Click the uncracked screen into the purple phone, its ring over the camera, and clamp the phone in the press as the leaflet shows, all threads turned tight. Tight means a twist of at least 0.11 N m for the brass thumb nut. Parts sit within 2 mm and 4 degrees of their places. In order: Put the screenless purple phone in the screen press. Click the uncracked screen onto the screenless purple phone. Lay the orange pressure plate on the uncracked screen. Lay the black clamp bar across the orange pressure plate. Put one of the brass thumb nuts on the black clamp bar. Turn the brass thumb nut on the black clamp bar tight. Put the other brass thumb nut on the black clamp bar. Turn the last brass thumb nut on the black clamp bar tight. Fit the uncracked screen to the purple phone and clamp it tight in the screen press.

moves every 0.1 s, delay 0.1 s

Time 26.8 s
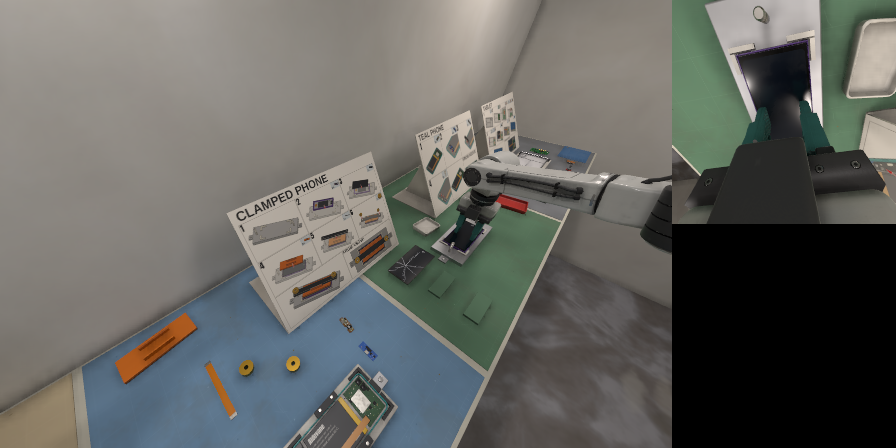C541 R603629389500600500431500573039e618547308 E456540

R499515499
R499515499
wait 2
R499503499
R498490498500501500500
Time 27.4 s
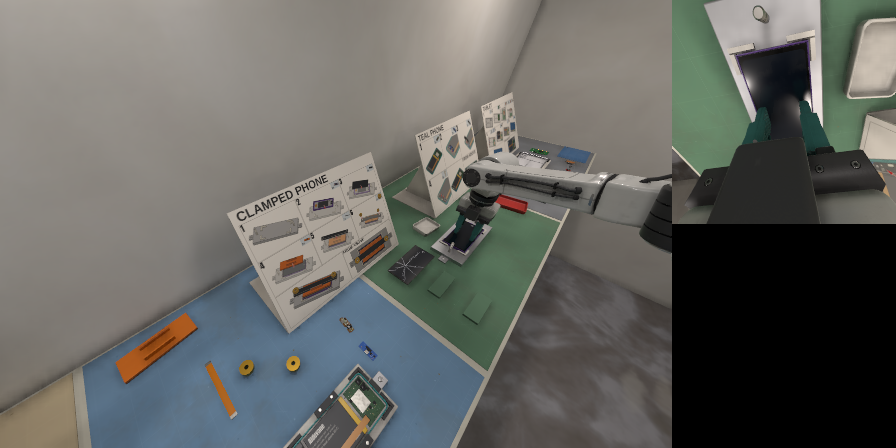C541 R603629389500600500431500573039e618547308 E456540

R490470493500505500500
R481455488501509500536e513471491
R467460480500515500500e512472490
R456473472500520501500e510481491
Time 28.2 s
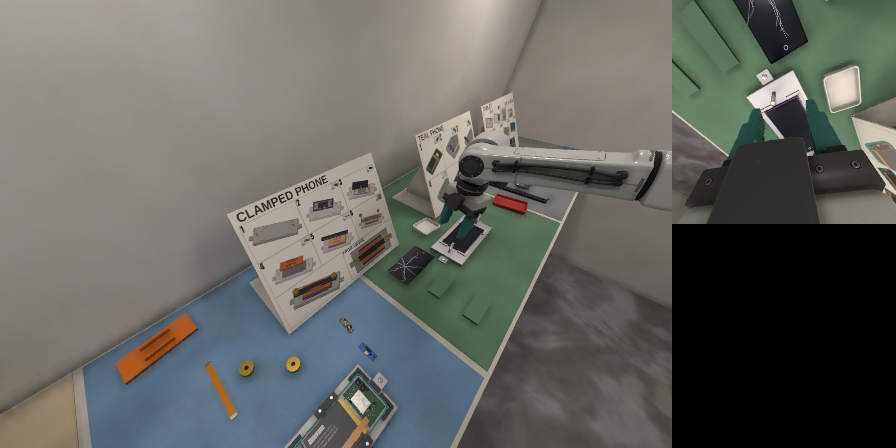C541 R579611374500600501463499593059e624535302 E456540

R446498466500524501500e492502509
R446501466499524501500
R447499467500524501500
R446500467500524500500
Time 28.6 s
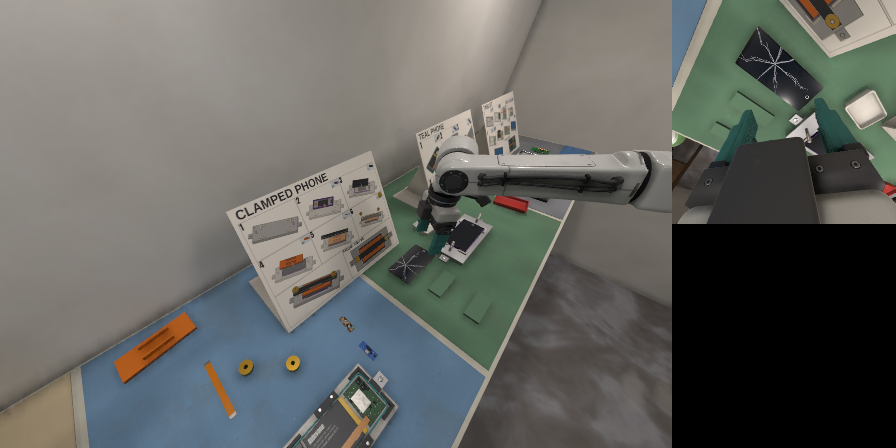C541 R554610359500600501501499600075e620536307 E456540

R446500468499525500500e477509521
R446501468499525501500e472509523
R447500469500524500500
R446500468500524500500
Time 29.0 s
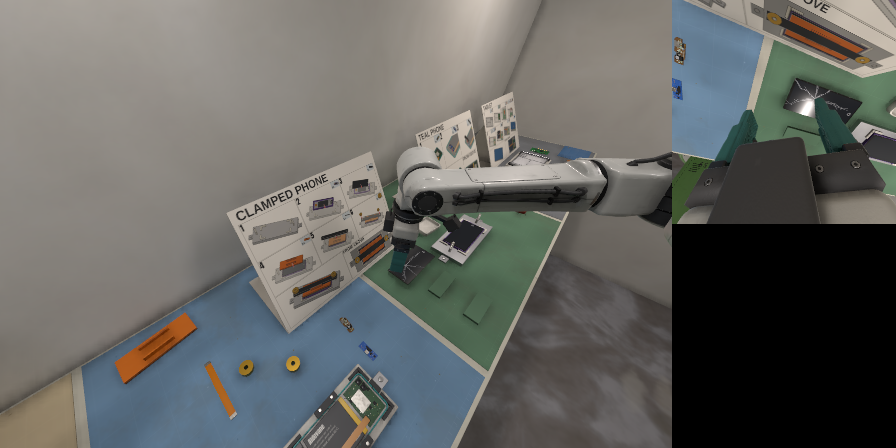C541 R532611346500600500536499593075e609541316 E456540

R445500469500524501500
R445500469500525501500e458514523
R446500469499525500500e452512523
R446500469499524500500e448511521
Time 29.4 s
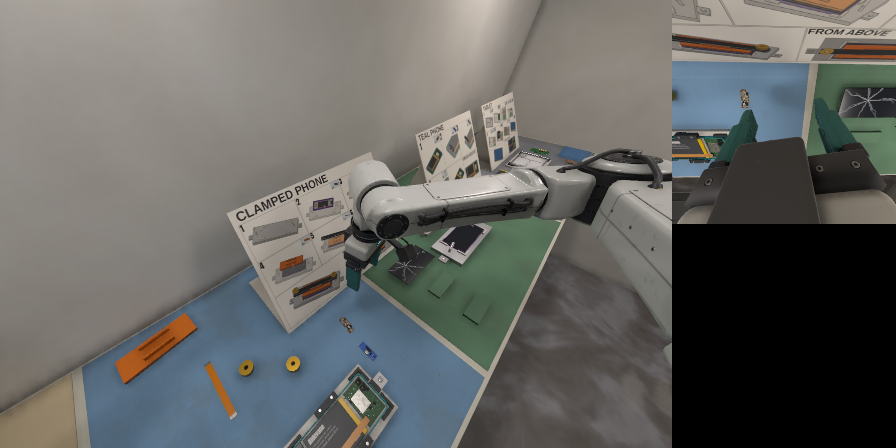C541 R509611333500600501566499575075e591547326 E456540

R446500469500524500500
R446499469500524501500
R445500470500525501500
R445500472500525500500e439509507
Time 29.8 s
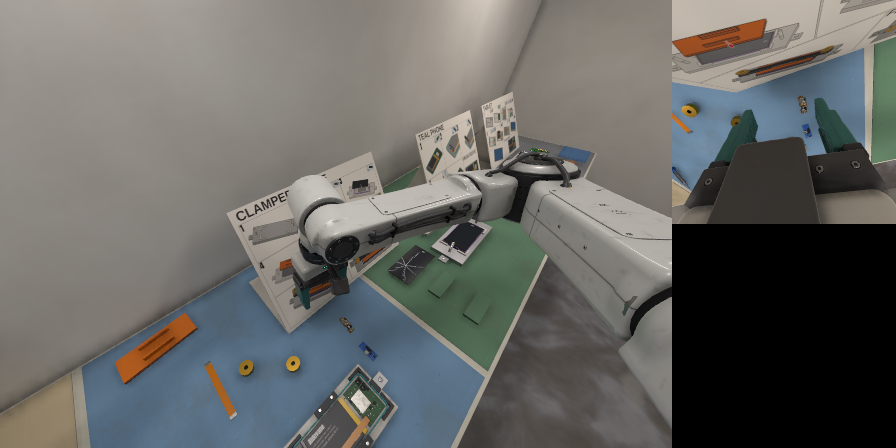C541 R486611320500600500587500549075e568552333 E456540

R443500475500524500500
R442500479500524501500
R440500482500524501500
R439499485500524501500e439503490
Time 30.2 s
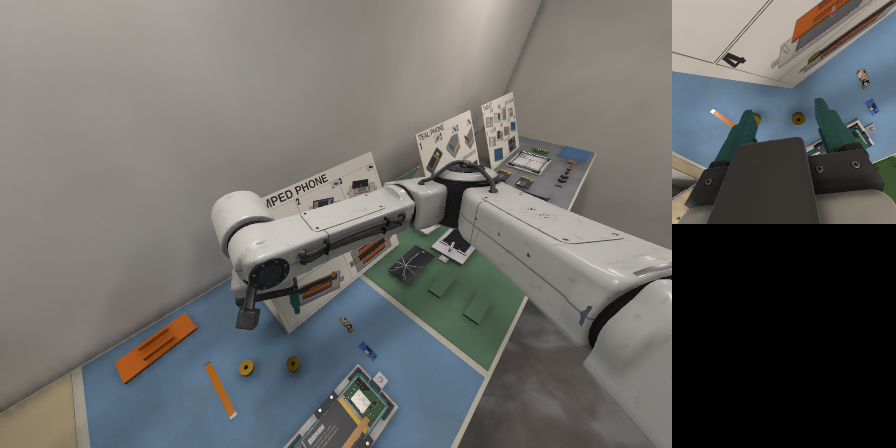C541 R465611311501600500598499519075e548555333 E456540

R439499488500524500500e441499487
R439499490500524500500e442498483
R438500491500523501500e443498479
R438500493501523501500e444496475
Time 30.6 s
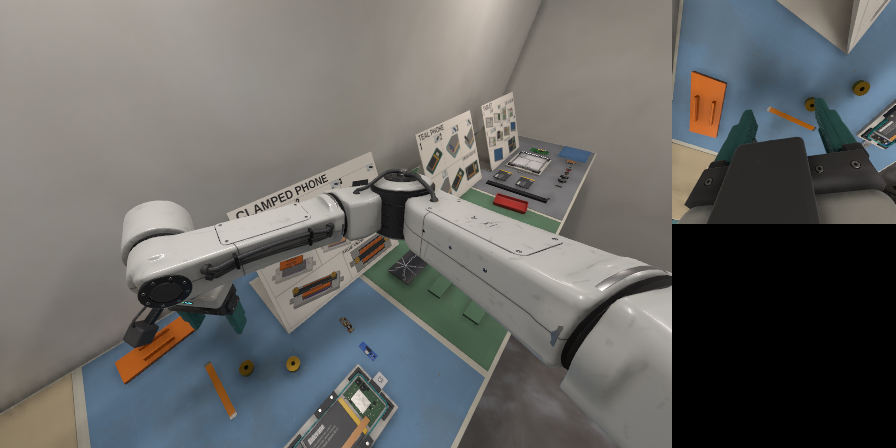C541 R439611306501600499599499485075e522555328 E456540

R438499494501523501500e444495470
R438500493501523501500e445493465
R440504494500522501500e447493460
R445509495500520501500e451494456
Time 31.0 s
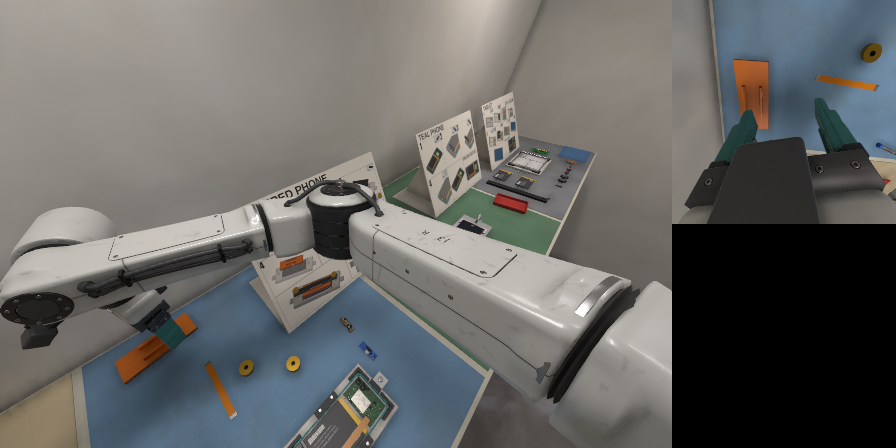C541 R413611303501600500588499453075e498553315 E456540

R463514497501514501500
R482516500501507501500
R495512503
R499504502
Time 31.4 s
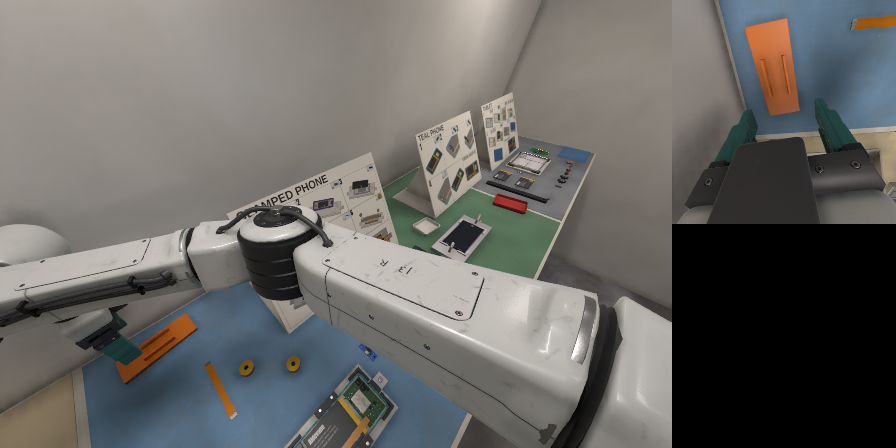C541 R397617301501600499576498436075e483553301 E456540

hold
hold
hold
hold
R501512502
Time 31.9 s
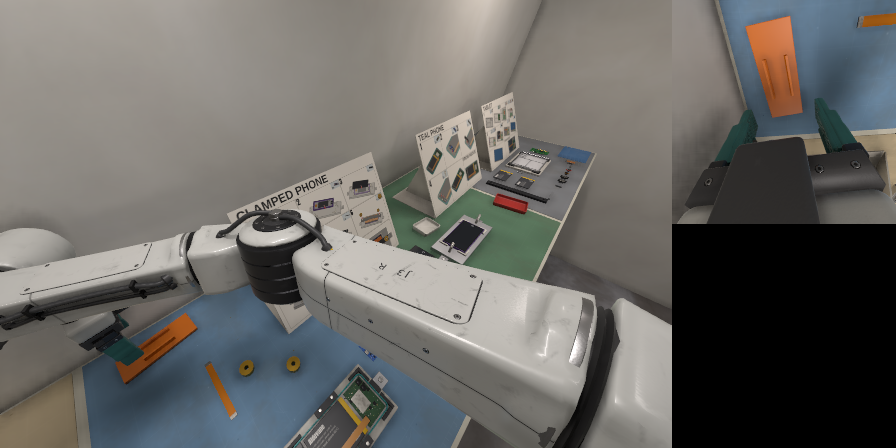C541 R397618301501600499576499435075e483554301 E456540

R503525504501500501500
R503533504
R502532503
R501525501
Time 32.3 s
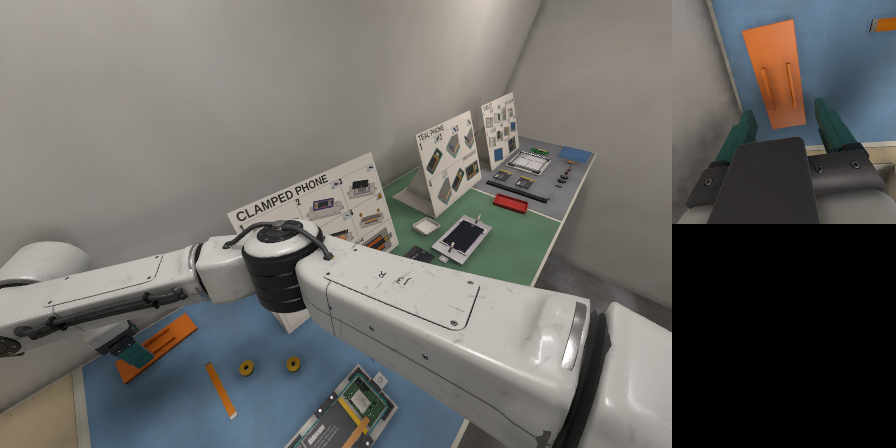C541 R398628303500600500576500435075e483560299 E456540

R501516500e498505497
R500506500500500500500
hold
R500499500
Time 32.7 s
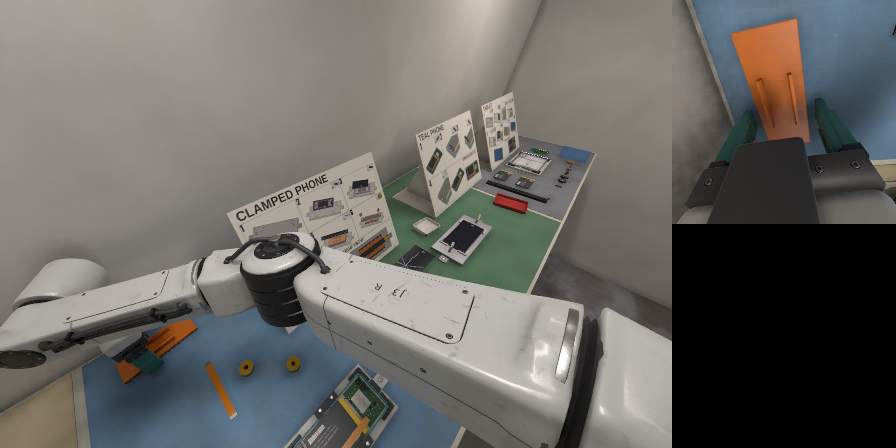C541 R398634303500600500576500435075e483561298 E456540

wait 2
R500500500500500500460
R500500500500500500460
R500499500500500500460
R500499500500500500460
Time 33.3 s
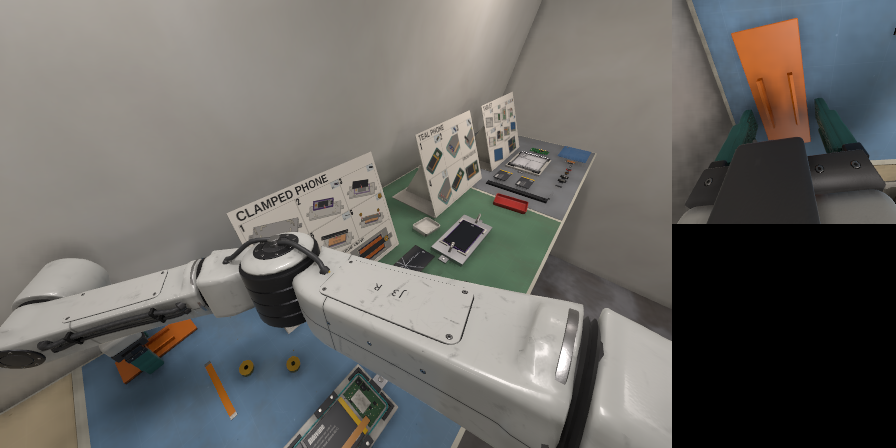C541 R398634303500600500576500435074e483561297 E456540

R500499500500500500460
R501500500500500500460
R501500500500500500490
R500500500500500500490
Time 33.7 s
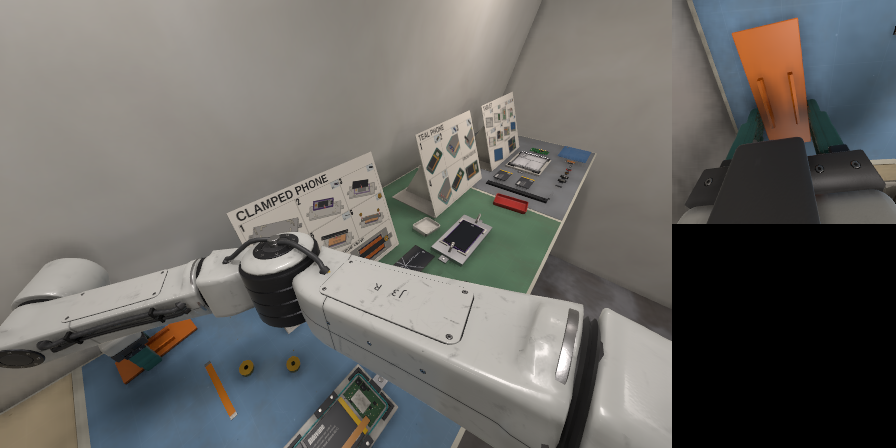C541 R398634303500600500576500436057e483561297 E456540

R500500500500500500490
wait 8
R500490500
R500478500
R500460500
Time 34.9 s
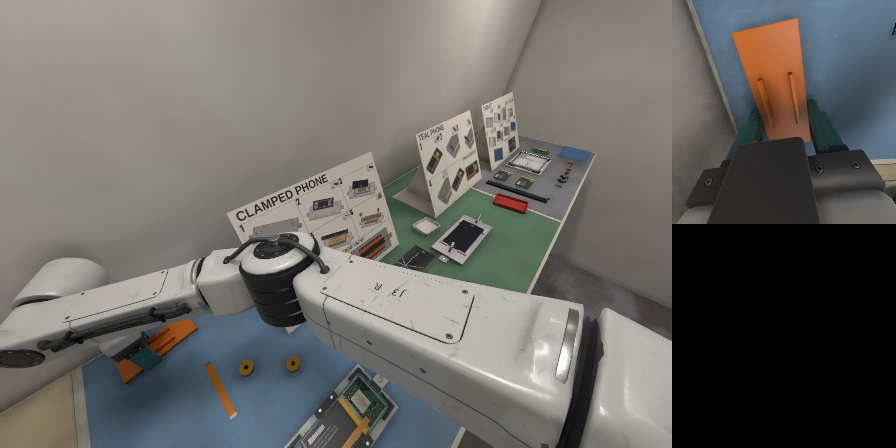C541 R398631303500600500576500435057e483559299 E456540

R500447500e503474514
R500437500e501469513
R501435500e499467510
R500435499e500465507
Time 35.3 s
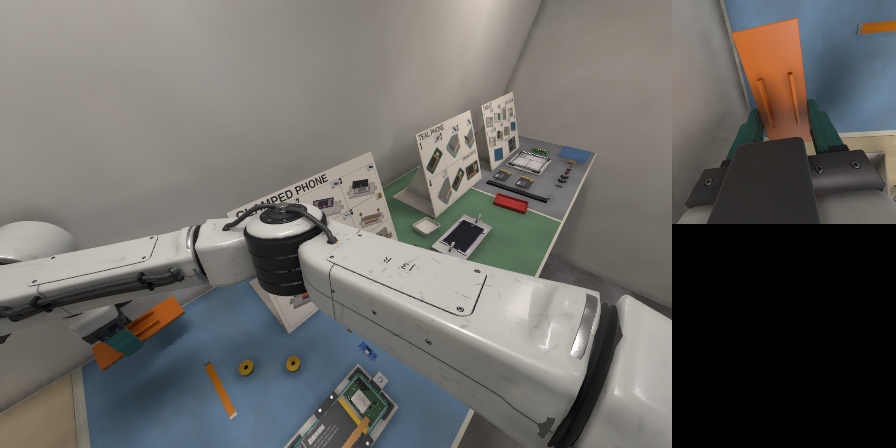C541 R398612303500600500576501435057e484551303 E456540

R500434500
R501434500
R503435501
R513440507
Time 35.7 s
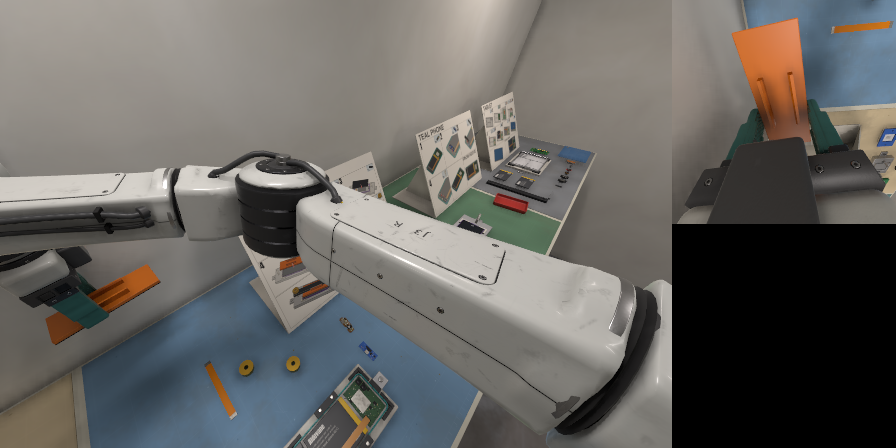C541 R398585303500600500576500435057e484537305 E456540

R525446515e521460520
R538460524500501500500e538455532
R548472530e549460536
R554486533e553474535
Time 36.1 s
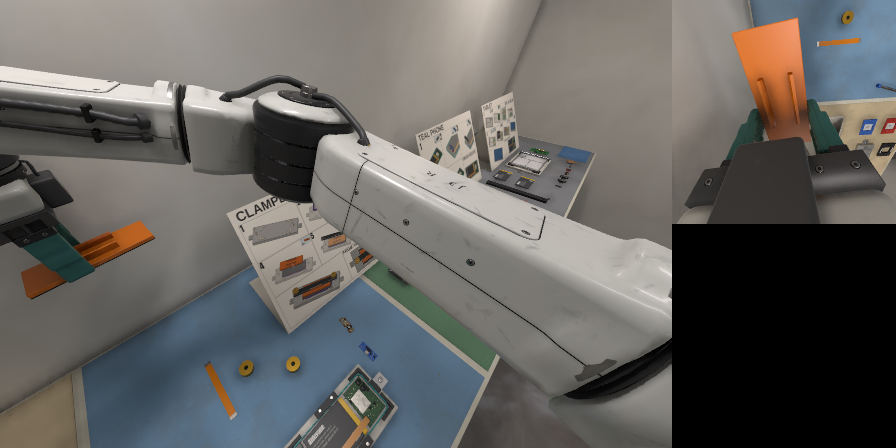C541 R410562310499600501576501435057e498518317 E456540

R556493534499501499500e555487532
R556498534e554495528
R556500534e556501525
R556500534500501500500e556502521
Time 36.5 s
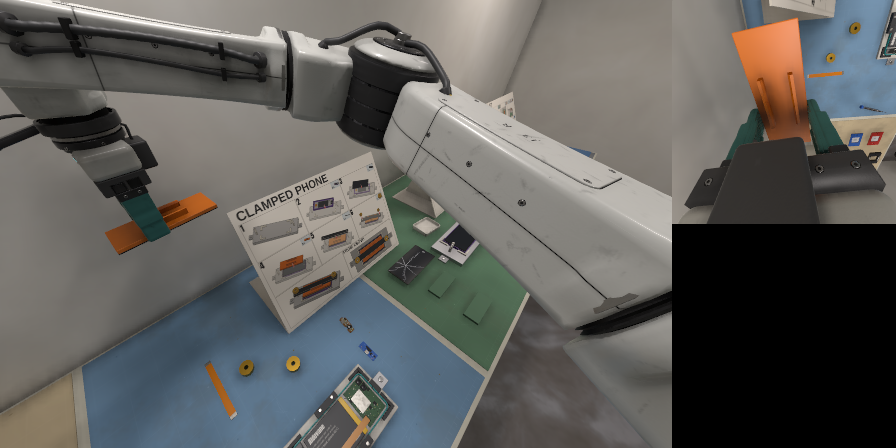C541 R430559322500600500575500434057e515515326 E456540

R556500534500502500500e557488514
R555501535e556486509
R555500536500501499500e552494507
R554500537e550502505
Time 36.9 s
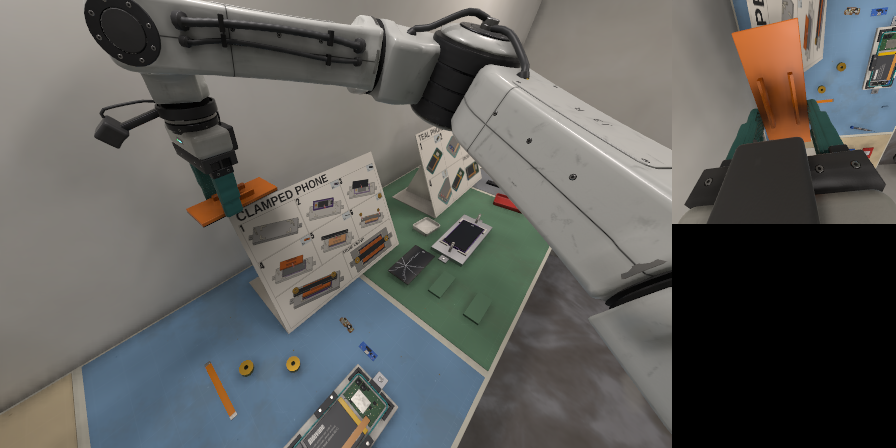C541 R453559336499600500574501433057e539512333 E456540

R553499538500501500500e548502502
R553500538500502500500e545503500
R553500538e542504498
R553500537e540504496
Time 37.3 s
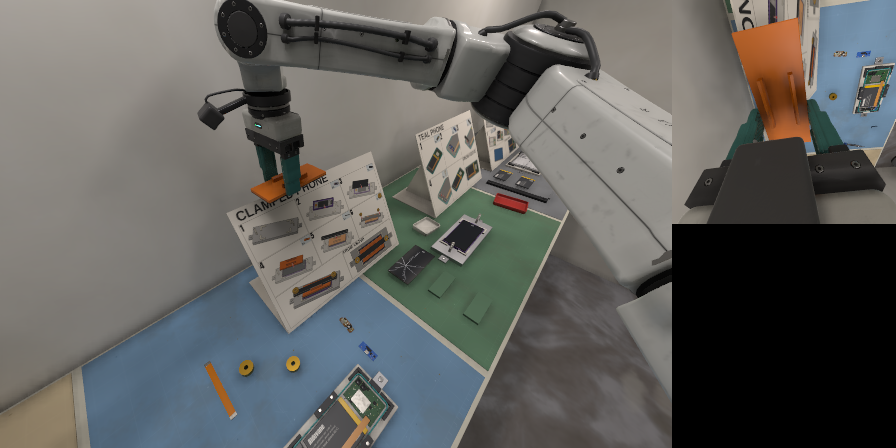C541 R476559352499600500573501432057e559513334 E456540

R553500537500501499500e536504495
R552499537e532503494
R552499538500501500500e530503493
R553499537500501500500e529504492
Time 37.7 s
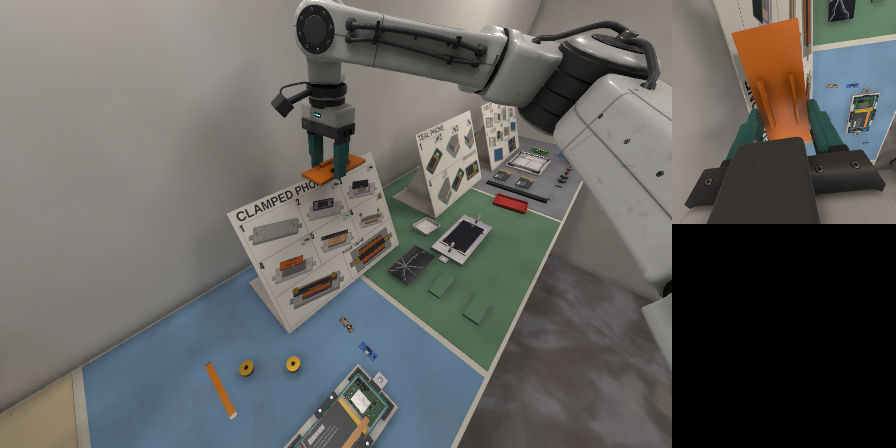C541 R498559367500600500572500431057e575515332 E456540

R554499535e527505492
R557500530501501499500e527503491
R560500524501502499500e530501488
R562499517e532501486
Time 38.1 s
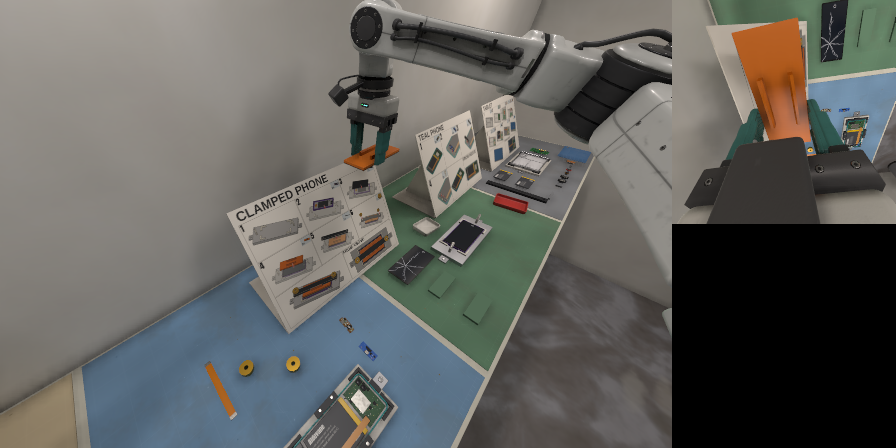C541 R524559383500600500571500430057e590516327 E456540

R563499512500501500500e534504484
R564499507e535497480
R565499503500501500500e534488477
R564499500e532490476
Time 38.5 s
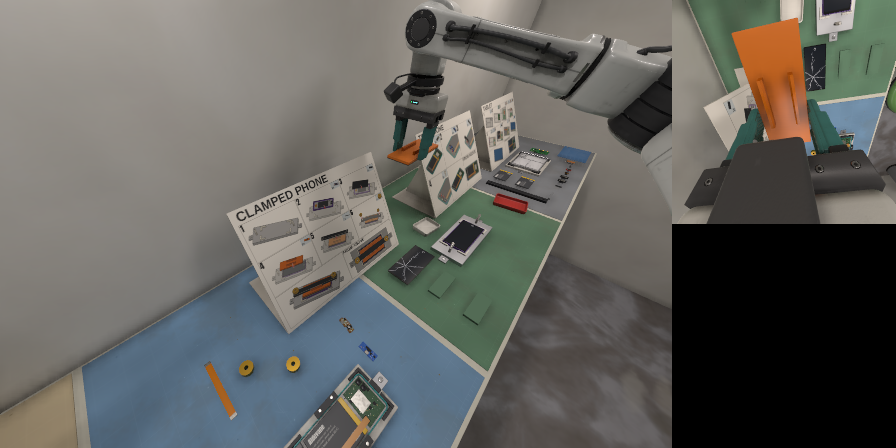C541 R547560387500600500570500429057e601517321 E456540

R564500499500501500500e530497477
R564500498e528503478
R564503497500501499500e526505478
R559516498500502499500e523511480
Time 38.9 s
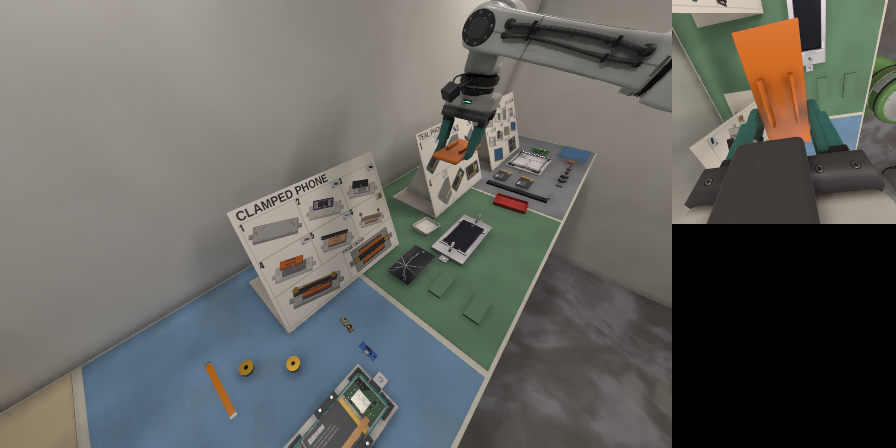C541 R574559387499600500570500428057e614515311 E456540

R552531498e520517483
R538546499e516526487
R525555499e512532491
R513562499e507536496
